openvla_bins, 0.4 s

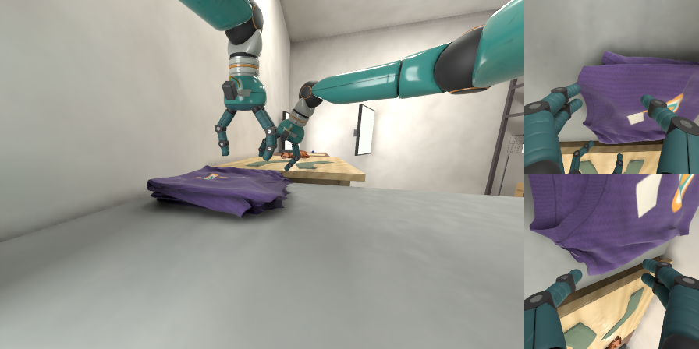R 47 -53 622, -40 74 53, -85 -53 9, 85, tips 0 -51 145, 12 51 147, -12 51 147. L -37 -53 394, -1 94 33, -95 -11 28, 85, tips 0 51 146, 12 -52 147, -12 -51 147. Base. Head -28 10. Camera 167, 0 -98 -17

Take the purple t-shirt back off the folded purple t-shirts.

124 130 129 117 135 101 161 128 129 128 128 126 128 128 126 128 131 139 134 131 128 128 178 128 126 128 128 128 128 128 130 129 128 128 128 128 128
